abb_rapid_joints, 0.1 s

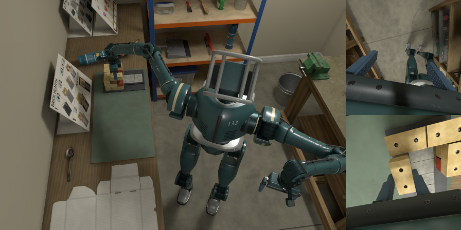R joints 72 140 -120 56 128 -66 -33, -214 -719 136, 0 0 -100, -89 -45 0, 38. L joints 123 66 -91 114 115 -111 52, 353 297 377, 0 0 -100, 0 -100 0, 110. Torso joints 475. Base. Camera 903 32 1478, -57 -18 -80, -33 94 2
T_ROB_R: MoveAbsJ [71.6,140.0,-119.7,55.8,128.2,-66.4,-33.4], vmax, fine, tool0;
T_ROB_R: g_MoveTo 38.3;
T_ROB_L: MoveAbsJ [123.2,66.3,-90.5,113.7,115.4,-111.3,52.2], vmax, fine, tool0;
T_ROB_L: g_MoveTo 110.0;
Set_torso [474.8];
Set_base [0.0,0.0,0.0];

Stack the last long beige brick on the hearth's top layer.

T_ROB_R: MoveAbsJ [73.7,139.6,-121.3,55.4,127.3,-65.2,-33.4], vmax, fine, tool0;
T_ROB_R: g_MoveTo 28.3;
T_ROB_L: MoveAbsJ [123.2,66.4,-90.5,113.8,115.4,-111.3,52.2], vmax, fine, tool0;
Set_base [-0.2,0.0,0.0];
